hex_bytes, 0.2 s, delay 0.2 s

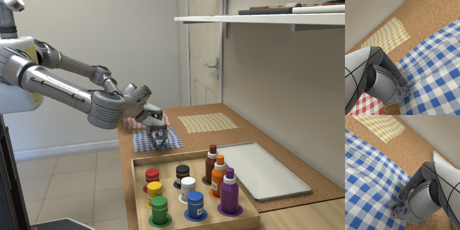R -88 550 1248, 3 100 0, 98 -3 20, 9, tips 16 32 134, 17 68 136, 7 47 78, -11 43 71. L -110 552 1441, 2 100 1, -98 2 -19, 0, tips 17 -42 134, 18 -57 134, 7 -48 68, -11 -46 60. Base. Camera 568, -1 32 95, 100 4 0

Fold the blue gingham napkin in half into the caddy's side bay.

804817800800800800D617EF7CD7FF7F58327FF800800800800800800800800800800800800FFF800800800800800800800800800800800800800800800
